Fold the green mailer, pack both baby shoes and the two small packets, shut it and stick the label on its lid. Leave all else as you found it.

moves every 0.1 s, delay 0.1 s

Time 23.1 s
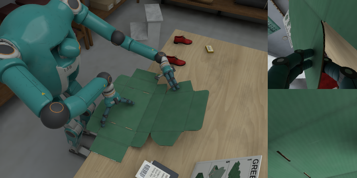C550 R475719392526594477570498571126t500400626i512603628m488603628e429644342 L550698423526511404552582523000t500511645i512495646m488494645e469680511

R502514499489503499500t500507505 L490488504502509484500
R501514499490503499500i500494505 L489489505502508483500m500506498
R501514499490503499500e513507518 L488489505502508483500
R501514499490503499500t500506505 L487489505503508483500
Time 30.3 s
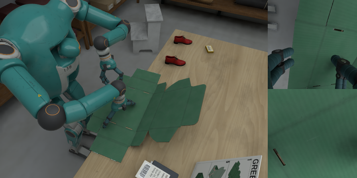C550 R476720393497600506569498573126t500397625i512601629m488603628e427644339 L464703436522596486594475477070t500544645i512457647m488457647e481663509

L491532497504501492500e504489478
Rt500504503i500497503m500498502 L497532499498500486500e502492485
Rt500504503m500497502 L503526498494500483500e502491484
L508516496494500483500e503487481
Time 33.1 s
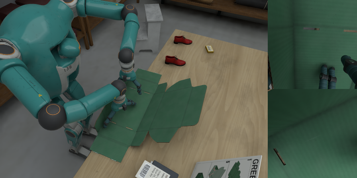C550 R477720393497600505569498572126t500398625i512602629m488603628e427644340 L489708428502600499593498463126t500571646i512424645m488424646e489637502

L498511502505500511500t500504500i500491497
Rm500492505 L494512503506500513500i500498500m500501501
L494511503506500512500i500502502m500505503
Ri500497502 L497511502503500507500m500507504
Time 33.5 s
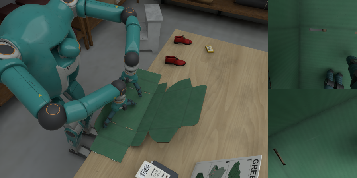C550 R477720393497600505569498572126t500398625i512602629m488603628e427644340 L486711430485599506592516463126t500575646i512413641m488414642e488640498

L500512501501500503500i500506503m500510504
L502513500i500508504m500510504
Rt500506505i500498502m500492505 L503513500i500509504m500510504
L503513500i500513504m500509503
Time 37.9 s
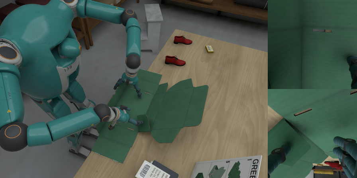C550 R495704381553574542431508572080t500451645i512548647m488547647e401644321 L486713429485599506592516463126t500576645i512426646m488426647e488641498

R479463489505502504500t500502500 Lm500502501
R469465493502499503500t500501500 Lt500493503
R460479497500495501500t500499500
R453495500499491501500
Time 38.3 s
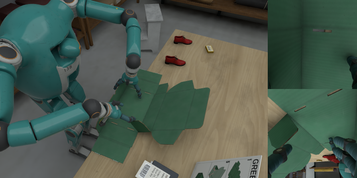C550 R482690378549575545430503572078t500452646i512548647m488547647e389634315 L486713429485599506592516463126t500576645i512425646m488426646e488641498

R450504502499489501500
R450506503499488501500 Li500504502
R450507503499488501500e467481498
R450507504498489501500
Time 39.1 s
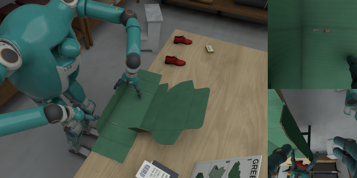C550 R437696379532578554411506545079t500451646i512548647m488547647e361619313 L486713429485599506592516463126t500576645i512426647m488426647e488641498

R483531503499495501500
R502533501498499502500
R522519495496503503500
R537502492494506504500
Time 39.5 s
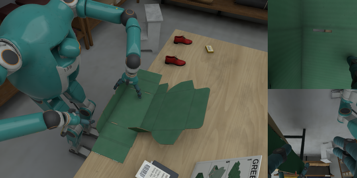C550 R437708379529580552410505543079t500451646i512548647m488547647e364627313 L486713429486599506592516463126t500576645i512426647m488426646e488641498

R542495500491508506500
R542494512490509507500e549519501
R537496525492508505500e552520505 Lt500492503
R527498534494506503500
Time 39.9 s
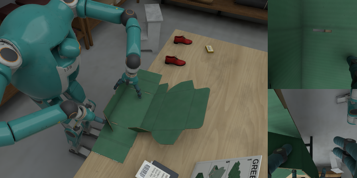C550 R453706383528588538415504553078t500452646i512548647m488547647e383635314 L486713429486599506592516463126t500575645i512426647m488426647e488641498

R514500535497503502500t500498499
R502502534
R492504530
R487504524
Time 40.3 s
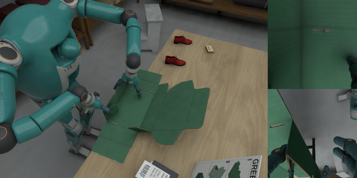C550 R454706398528590534417504556082t500449645i512548647m488547647e394642318 L486713429486599506592516463126t500575646i512426647m488426647e488641498

R490503514
Rt500506501 Lm500502501
Rt500510501
R500499501t500511502
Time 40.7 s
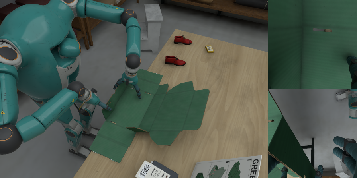C550 R452706400528590534417505556087t500443644i512548647m488547647e395644319 L486713429486599506591515462126t500575646i512426647m488425646e488641499

R505487492t500513501
R509474482t500514501 Lm500503502
R504470472500503499500t500511500
R495475466501507498500
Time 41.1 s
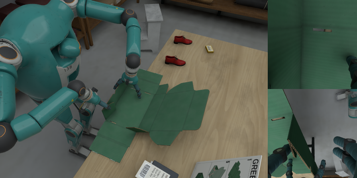C550 R454697394529589534418505557075t500456646i512548647m488547647e391636316 L486713429486599505591515462126t500574646i512426647m488424646e488641499

R489493460501511496500t500501500
R487510456501515495500t500495500 Lm500505502
R487519454502516495500t500493500
R487520454502516494500 Lt500494502
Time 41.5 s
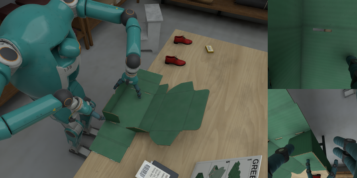C550 R450699375541586529431508572076t500454646i512548647m488547647e371627313 L486713429485599505591516462126t500574646i512427647m488426647e488641499

R486520454501517494500
R486520454501517495500
R487520454501517495500 Li500502500m500504501
R488520454501517494500
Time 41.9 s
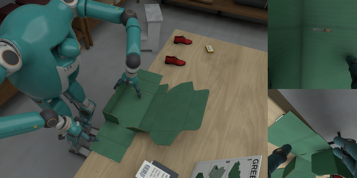C550 R445707355555582519453511587079t500451645i512548647m488547647e357620314 L486713429485599505591516462126t500574646i512428647m488427647e488641499

R487519455502517494500 Li500501500
R487518459502515495500 Lt500495502
R492511474501509497500 Li500499500m500502501
hold
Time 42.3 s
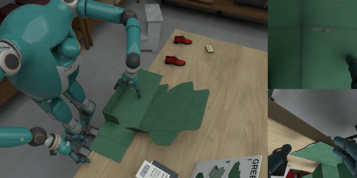C550 R441714338563577510472511595079t500451645i512548647m488547647e351620315 L486713429486599505591515462126t500574646i512428647m488428647e488641499

R502501499 Lm500501501
R502501500
L499510503i500500501
R499499501500501501500 L495510504t500496501
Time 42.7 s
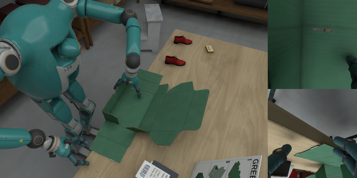C550 R441714338563577509472511595079t500451645i512548647m488547647e351620315 L486713429486599505591515462126t500575646i512426646m488425646e488641499

R498498503 L491509507
R498497504501500501500 L488509508t500494502
R497497504 L487508508t500492503i500503501
L490508506t500490504i500503501
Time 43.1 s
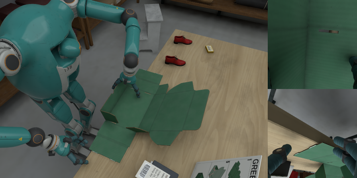C550 R440712339563577509473510596079t500451645i512548647m488547647e350618315 L482713431486599506592515463126t500579643i512425647m488427647e488641501

Lt500489505
Lt500487505
Lt500486506i500501500m500501500
Lt500485506m500500499
Lt500485506
Lt500485506m500499500
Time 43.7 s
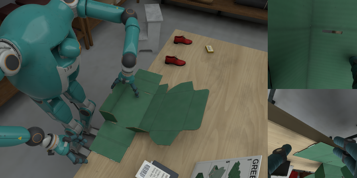C550 R440712339563577509473510596079t500451645i512548647m488547647e350618315 L482714431487599505592514463126t500579644i512427647m488428647e488641501

Lt500484505i500500499
Lt500484505m500499500
Li500499500
Lt500485505
Lt500485505
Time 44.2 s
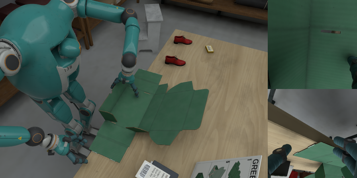C550 R440712339562577509473510596079t500451645i512548647m488547647e350618315 L482713431487599505592514463126t500576645i512426646m488425646e488641501

R499505500500504500500t500492500i500508500m500508500
R498513500499511498500t500483500i500516500m500517500
R497517500499516497500t500481501i500521500m500521500
R496517499499518497500t500487500e493531501 Li500502501m500502501
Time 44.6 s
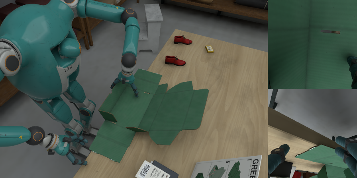C550 R439716339564576502483511598101t500440646i512558647m488559647e348626315 L482713431487599505592514463126t500576645i512425646m488425646e488641501

R497517500499518497500t500491499
R495520500499519497500t500495499
R494525498500519498500t500497500 Lt500486505
R496529496503519499500t500503501
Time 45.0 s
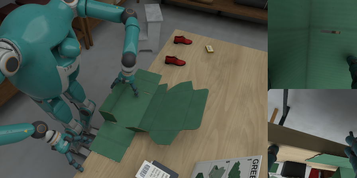C550 R439720339568571482509517598126t500423643i512570647m488570647e345641317 L482713431487599505592514463126t500575645i512426646m488426646e488641501

R500529493506516500500t500508503 Li500502501
R505528490508511501500t500512504 L498508502
R505527489t500515505
R502524492t500520508
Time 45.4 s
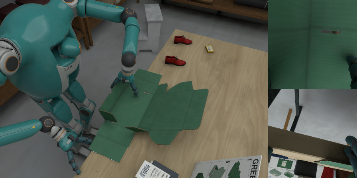C550 R442723337566566465525523594126t500415639i512570647m488571646e347653319 L481713432487599505592514463126t500575646i512426647m488426647e488641501

R501514492514501501500t500524509 Lt500486505m500501501
R501502498501500500500t500526510 L502501497500500500500
R502504499t500527510 Lt500487504
Rt500522507m500496501 Li500502500
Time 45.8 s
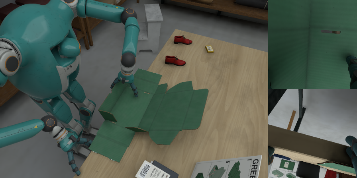C550 R442722336565565461526530592126t500425644i512570647m488573646e348654319 L482713431490599504592511463125t500568649i512426647m488425647e488640501

Rt500520506 Lt500498500
Rm500495502 Lt500501500
Rt500519505m500494502 Lt500503499i500499500
L500503500501500502500t500505498i500498499m500502500
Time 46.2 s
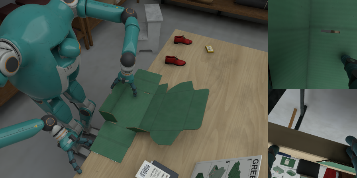C550 R442721336565565462526528592126t500428645i512570647m488573645e348653319 L482713431489599504592512463122t500566649i512428647m488426647e488640501

Rm500493503 Lt500505498i500498500
Rm500493503 Lt500505498
Rm500492503 Lt500504498
Rt500520505 Lt500504498
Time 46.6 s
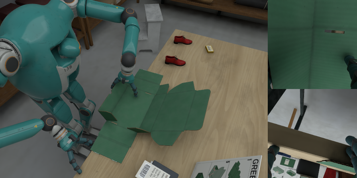C550 R442721336565565462526528593126t500427645i512570647m488573646e348653319 L482713431488599505592513463126t500573646i512425647m488427647e488641501

Rm500491503 L501502499m500499500
Lt500501500
hold
Rt500516503i500497500m500491502 Lt500496501i500503500m500503500
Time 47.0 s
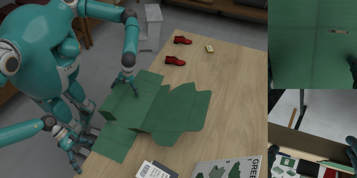C550 R442721336566565462526528593126t500427645i512570647m488573646e348653319 L482713431487599505592514463126t500576645i512425647m488426647e488641501

R495506500t500515501i500489500m500487501 L501500499t500487501i500511500m500511500
R484503498t500514501i500489500m500486501 L501497499i500512500m500512500
R477495495508500499500t500511500i500496500m500489500 L500494500500500500500t500489500i500511500m500497500
R478484492512500497500t500502500i500497500m500496500 L499493500500500499500t500493499i500510499
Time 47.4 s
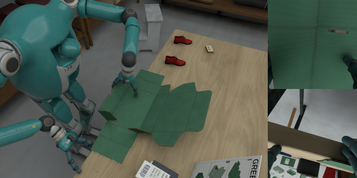C550 R438720335566565464525526593108t500435645i512560647m488561647e344646318 L482712431487599505592514463111t500564646i512437647m488437647e488640501

R491475493515500496500t500501500 L496492502499500497500t500494500i500511500
R505471498516500495500 L494492504498500495500t500495500i500511500
R519479509513500496500t500503500 L492493505497499494500t500494500i500512500
R531491520508500497500t500508502i500493501m500493501 L490494505497499494500t500494500i500504500
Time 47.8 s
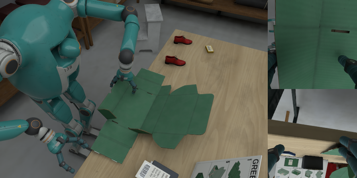C550 R436710333570568478526505596103t500438646i512558647m488559647e343627316 L480708432493600503593507463102t500557646i512449647m488427647e489637504

R538497526506500498500t500501500i500499500m500499500 L489495505497500494500t500495500i500504500
R539498527506500498500t500507500i500495500m500495500 L489496506498500494500t500495500i500503500
R539498526506500498500t500498499i500503499m500503499 L490496506498500494500t500496500
R538499526505499498500 L490496505497500494500t500495500
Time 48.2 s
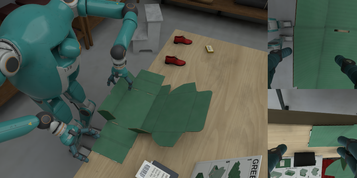C550 R452708345572567484526494596094t500444646i512554647m488555647e353645316 L476706434503600499593497463092t500550646i512455647m488427647e489635507

R537503523505499499500 L492496504497500494500t500496500
R535508519504500499500 L494496504497499494500t500496500i500501500
R528516509503500499500 L495496503497499494500t500505500i500503500m500502501
R519523500 L494496503497500493500t500492500i500513499m500513504
